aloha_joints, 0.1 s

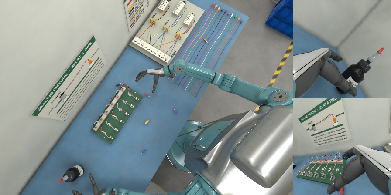R joints 39 11 -36 74 71 -42 22, 554 43 111, -18 85 -50, 98 20 0, 96, tips 15 -12 123, 21 105 124, 4 106 126. L joints -9 17 41 83 4 5 107, 388 653 90, 100 6 -6, 6 -100 0, 96, tips 15 12 123, 21 -101 126, 4 -107 125. Torso joints 330. Base. Camera 341 228 1139, 15 -14 -98, -68 -73 0
[-0.165, 0.298, 0.718, 1.443, 0.073, 0.086, 1.865, 1.00, 0.015, 0.012, 0.123, 0.021, -0.101, 0.126, 0.004, -0.107, 0.125, 0.678, 0.189, -0.622, 1.297, 1.233, -0.734, 0.381, 1.00, 0.015, -0.012, 0.123, 0.021, 0.105, 0.124, 0.004, 0.106, 0.126, 0.330, 0.000, 0.000, 0.000]

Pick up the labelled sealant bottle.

[-0.150, 0.300, 0.714, 1.428, 0.069, 0.089, 1.860, 1.00, 0.015, 0.012, 0.123, 0.021, -0.105, 0.123, 0.004, -0.107, 0.125, 0.679, 0.189, -0.622, 1.296, 1.233, -0.734, 0.381, 1.00, 0.015, -0.012, 0.123, 0.021, 0.105, 0.124, 0.004, 0.106, 0.126, 0.330, 0.000, 0.000, 0.000]
